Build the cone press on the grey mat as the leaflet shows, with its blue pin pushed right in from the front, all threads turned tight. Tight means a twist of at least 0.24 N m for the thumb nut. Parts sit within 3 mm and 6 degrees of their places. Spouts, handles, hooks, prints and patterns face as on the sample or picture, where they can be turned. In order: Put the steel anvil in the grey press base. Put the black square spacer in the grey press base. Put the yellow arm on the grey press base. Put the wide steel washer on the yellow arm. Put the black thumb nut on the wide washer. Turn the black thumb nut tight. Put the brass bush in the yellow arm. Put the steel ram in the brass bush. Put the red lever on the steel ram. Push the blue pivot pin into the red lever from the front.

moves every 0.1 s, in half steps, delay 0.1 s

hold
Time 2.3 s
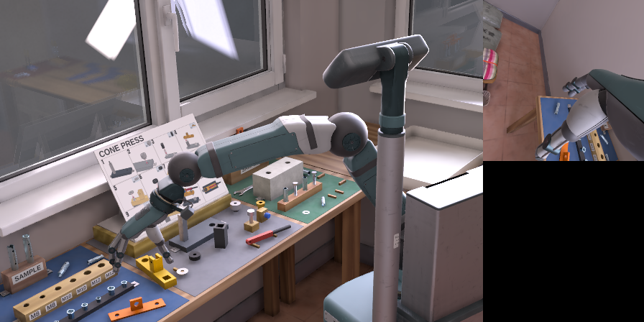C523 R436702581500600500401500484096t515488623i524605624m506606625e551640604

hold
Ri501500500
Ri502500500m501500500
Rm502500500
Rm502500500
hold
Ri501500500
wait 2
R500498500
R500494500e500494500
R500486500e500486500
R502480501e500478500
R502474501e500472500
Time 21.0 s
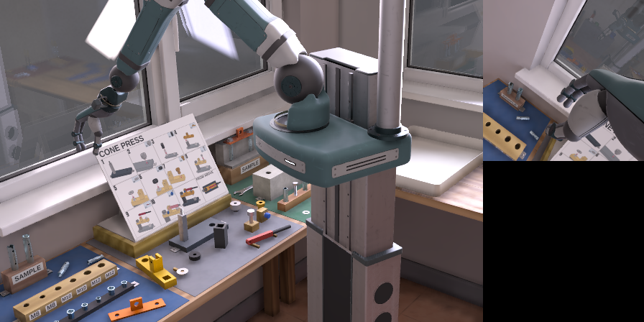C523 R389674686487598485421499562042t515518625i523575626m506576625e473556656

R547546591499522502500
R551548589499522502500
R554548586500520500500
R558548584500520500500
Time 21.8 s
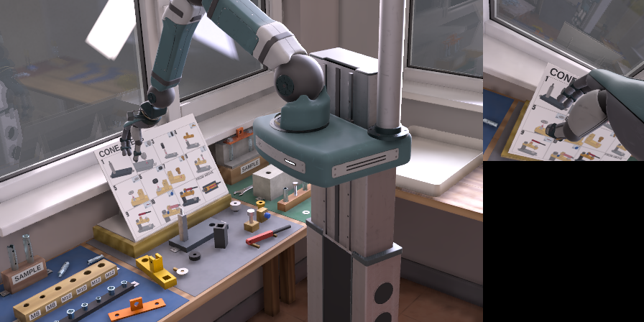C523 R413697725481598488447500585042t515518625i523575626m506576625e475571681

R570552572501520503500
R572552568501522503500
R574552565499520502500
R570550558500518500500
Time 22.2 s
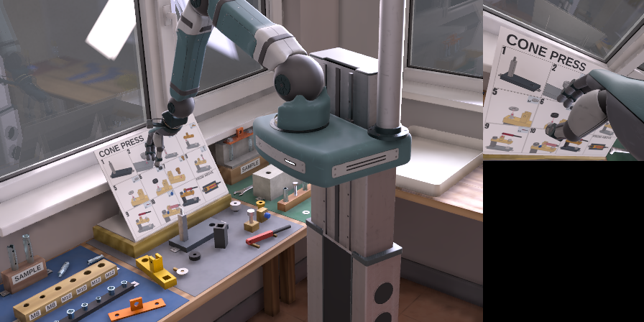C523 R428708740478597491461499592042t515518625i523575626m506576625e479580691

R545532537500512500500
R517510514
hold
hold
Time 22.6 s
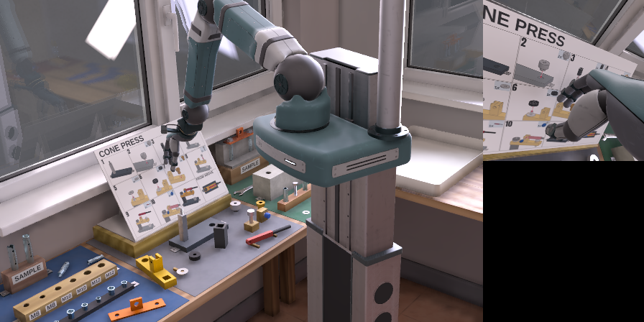C523 R435714746477597493468500595042t515518625i523575626m506576625e481583695

R533524523500508500500
R566548547499518502500
R578558553499520502500
R580558550501520503500
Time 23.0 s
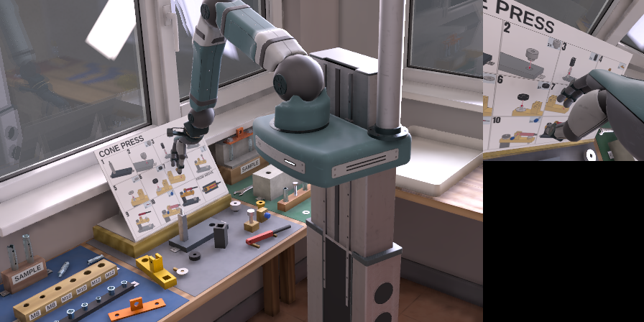C523 R444720753476597494476500597042t515518625i523575626m506576625e486590701

R583558545501520503500
R585558544499520502500
R585558544499520502500
R584560543501520503500
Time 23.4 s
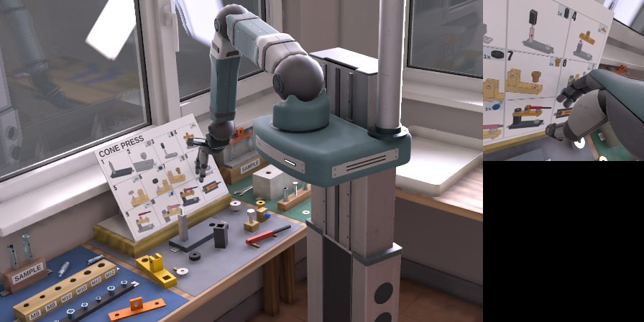C523 R459732761474597497489500599042t515518625i523575626m506576625e492599707

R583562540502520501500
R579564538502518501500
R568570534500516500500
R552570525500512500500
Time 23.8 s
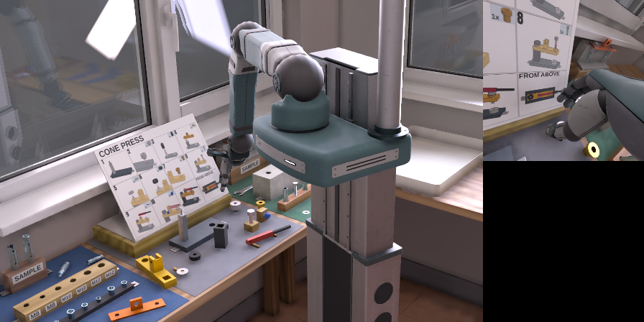C523 R476745770473596501503500600042t515518625i523575626m506576625e502613713

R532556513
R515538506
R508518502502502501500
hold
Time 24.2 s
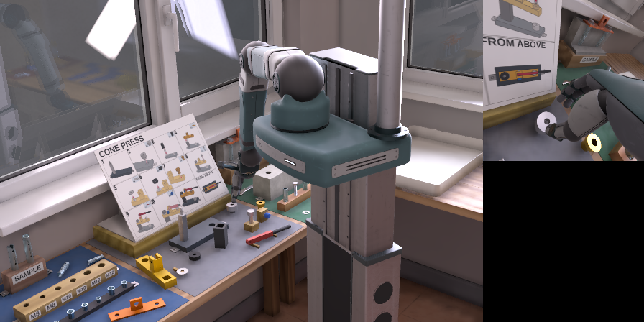C523 R483758774473596502509500600043t515518625i523575626m506576625e506626714

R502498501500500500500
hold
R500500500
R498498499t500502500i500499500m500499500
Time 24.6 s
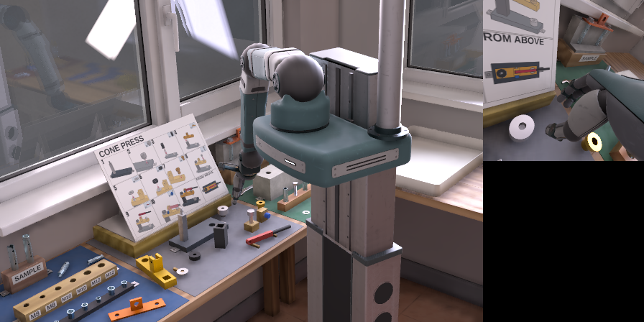C523 R484758774473596503509500600043t515518625i523575626m506576625e506626714

R498490499
R500478500
R500460500
R500448500
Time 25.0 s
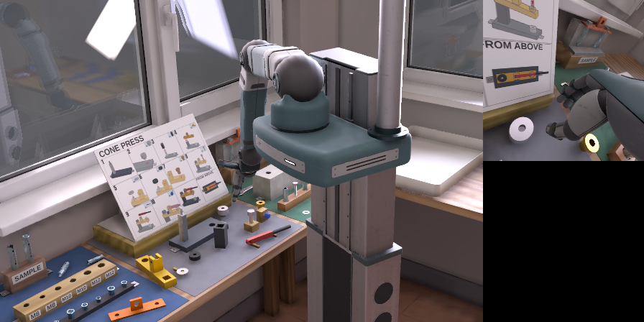C523 R483753774473596503509500600040t515519625i523574626m506575625e506621714

R500454500
R500470500
R500486500
hold
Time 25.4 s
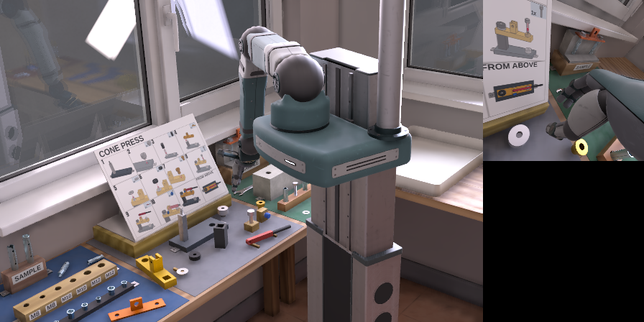C523 R484746774473596503509500600040t515519625i523574626m506575625e506614714

hold
R498500499 B501500500
B510500500
B524500500
B536500500
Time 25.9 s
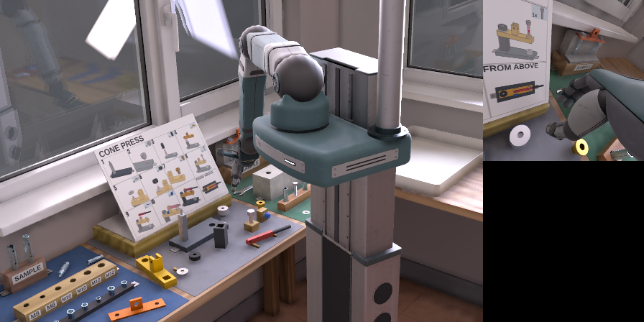C523 R483746773472596502509500600040t515519625i523574626m506575625e505614714

B539500499
B532500499
B517500499
hold
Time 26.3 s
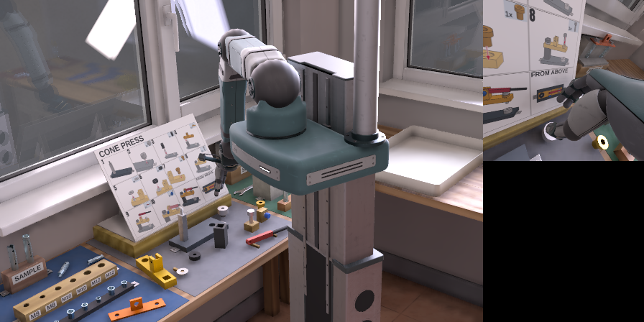C523 R468746765473596503509500600040t515519625i523574626m506575625e492614706

hold
hold
hold
hold
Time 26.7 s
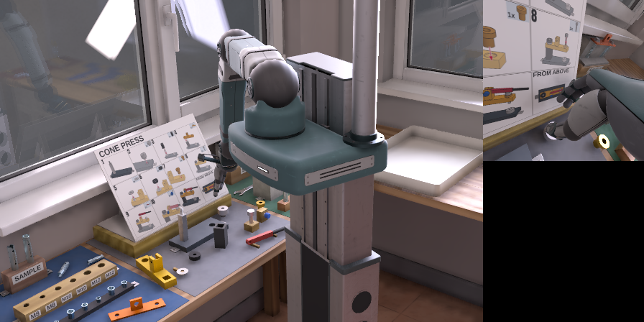C523 R468746765473596503510500600040t515519625i523574626m506575625e491614706

hold
R506510501t500498500i500501500m500501500
R512522500500502500500
R519538499500504500500
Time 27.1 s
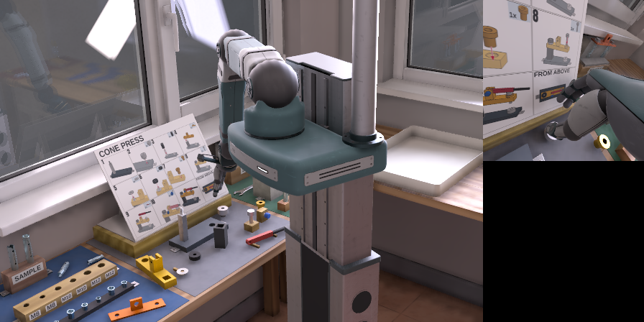C523 R469747765473596503510500600040t515519625i523574626m506575625e491615706

R523548499500504500500
R518544501500504500500
R511530501
R504514500
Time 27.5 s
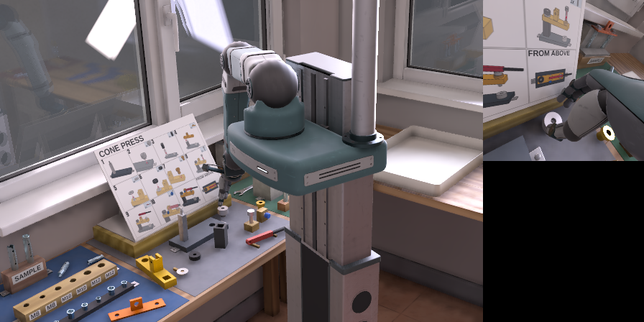C523 R473757765473596503512500599042t515518625i523575626m506576625e494625706

hold
hold
R500508500
R500516500
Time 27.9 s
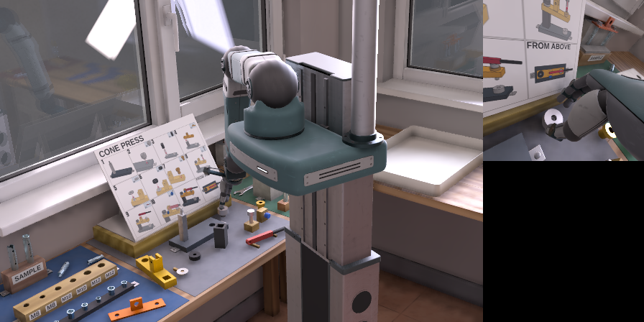C523 R473758765473596503513500599042t515518625i523575626m506576625e494625706

R498524499i501501500
R498532499i501503500
R498528499
R497522501i501505500
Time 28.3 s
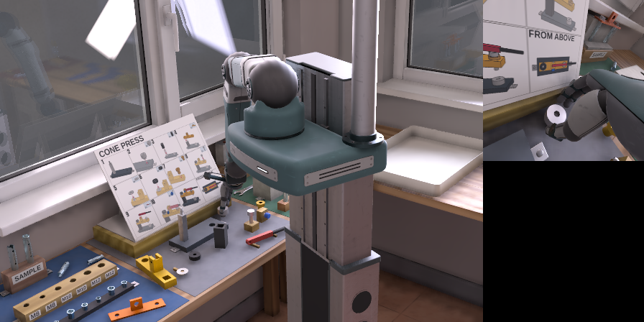C523 R473763765473596504513500599041t515518625i523573625m506576625e494632705

R496510502i501505500
hold
Ri502506501
hold
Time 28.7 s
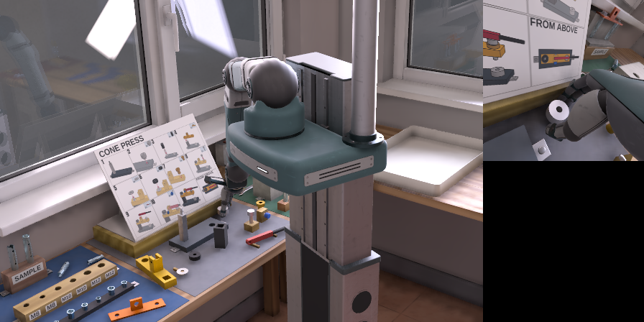C523 R473765765473596503513500599042t515518625i523574625m506576625e494633705

Rt500506500i501498501m500495500
R495500504i501496500
Rt500506500i501494500m500495500
Rt500505500i500494500m500495500
Rt500500499i501500500m500495500
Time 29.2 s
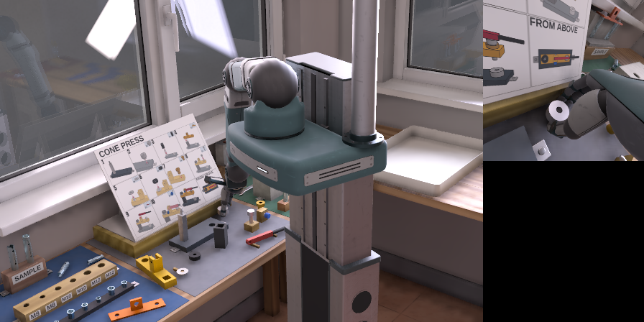C523 R473766765473596503513500599033t515523625i524570626m506571625e494633705

Rm500495500
Rt500507499i500496499m500499499
Rt501515497i499493498m500497498
Rt502522495i499490498m500494497
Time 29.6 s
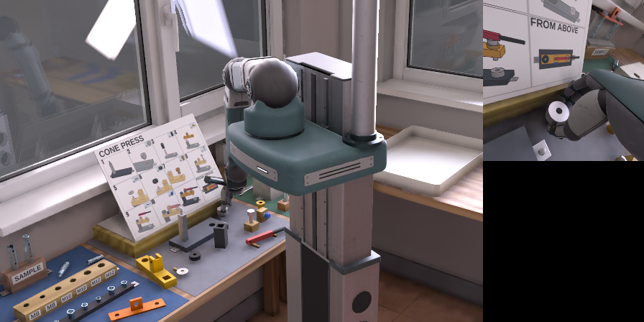C523 R473766765473596503513500599031t515522624i524569625m506567626e494633705

Ri499490498m500492497
hold
R498490499i499489497
R498478496
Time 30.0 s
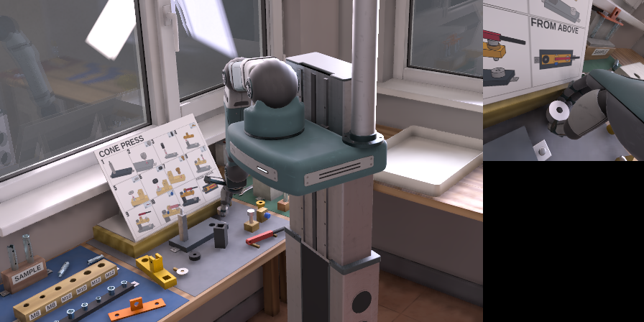C523 R473765765473596503513500599028t515524624i524568626m506567625e494633705

R491466479500496500500
R485458457500494500500
R478462434500492500500t501514497i499492498m500495498
R471474421500490500500t502516496m500494498
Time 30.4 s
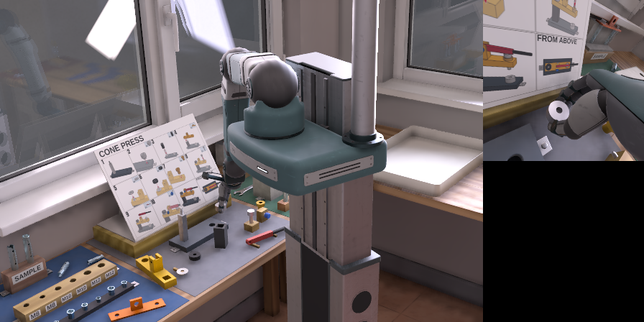C523 R471758759473596503510500600028t515524624i524568626m506567625e491622706

R473490422500490500500t502518496i498491498m500493498
R476504433499492502500t502520495i498490497m500492497
R483514458i498489497
R492520482
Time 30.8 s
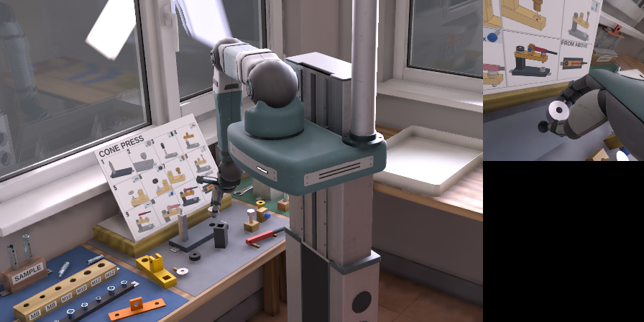C523 R466757743472596501504500600028t515525624i524568626m507568625e486620704

R496512495500498500500
R498504499
R500500500
hold
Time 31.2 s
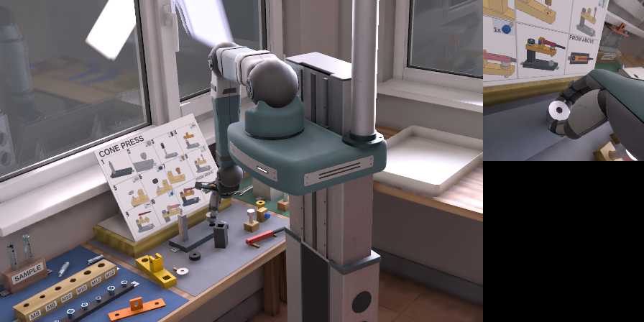C523 R465759742472596501503500600028t515525624i524568626m507568625e485622704

hold
R500502500498504503500
R499504502499508506500
R500506500
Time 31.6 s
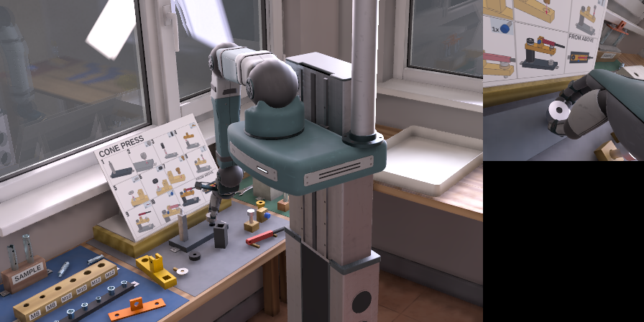C523 R465760742470595501506501600028t515525624i524568626m507568625e485623704

R500506500499502502500
R500508500
R500512500
R500514500
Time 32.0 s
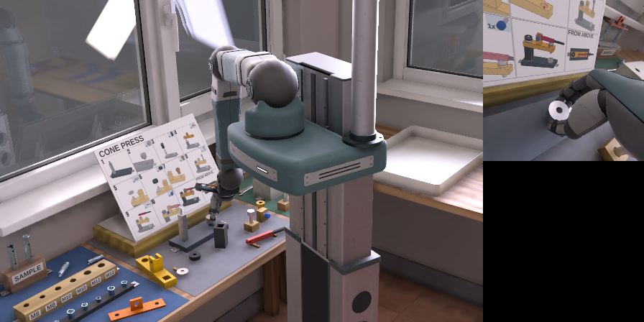C523 R465761743470595501507501600028t515525624i524568626m507568625e485624704

R500512500
R500506500t503519495
hold
hold
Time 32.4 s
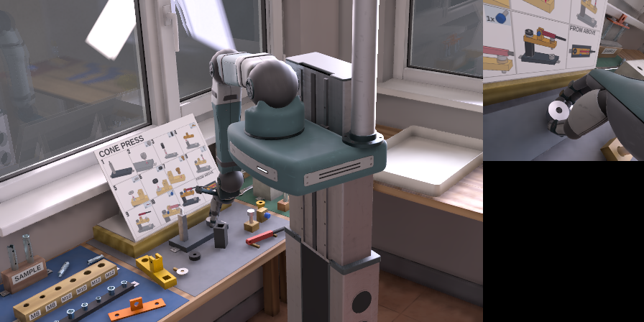C523 R465763743470595501506501600028t516524625i524568626m507567624e486626704

Rt501510498i499495499m500496499
Rt499500500i500499500m500500501
Rt499498500i500502500m500502500
Rt500497500i500504500m500505500
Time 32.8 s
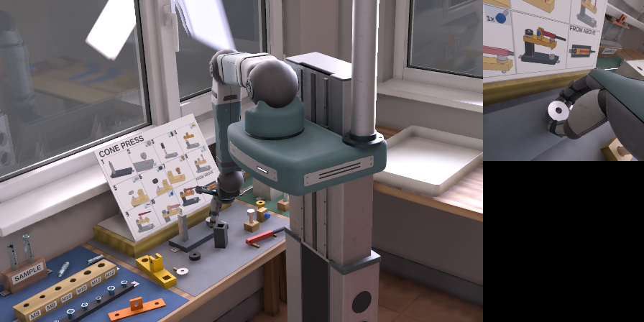C523 R465763743470595501506501600030t515522625i524569626m507567625e486626704

Rt500492499i500510499m500511500
Ri500509500m500513501
Rt500495500i500505500m499512501
Rt500499500m499510501
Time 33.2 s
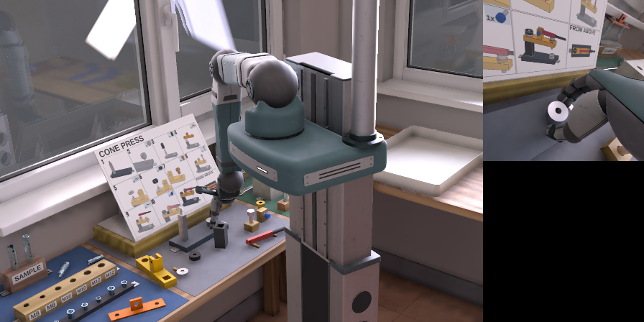C523 R465763742470595501507501600048t515515624i524579625m507578624e486626704

hold
Rm500505502
R499498502
R499490502m500503502
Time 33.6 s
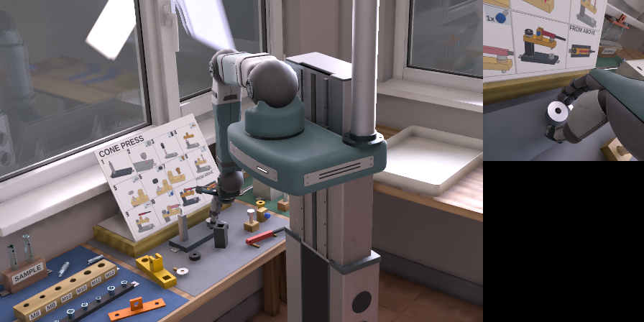C523 R465763742470595501507501600050t515515624i524578625m506582625e486626704

R497472501m500500501
R498450499m500495499
R499438497
R500434500m500496499
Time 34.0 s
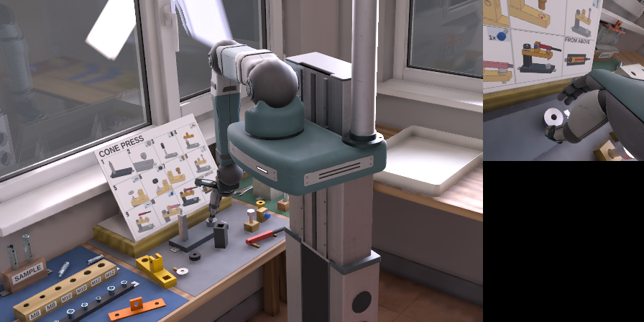C523 R465754742470595501507501600049t515515624i524578625m506580625e485617704

R500446500
R500464500
R498480499
hold
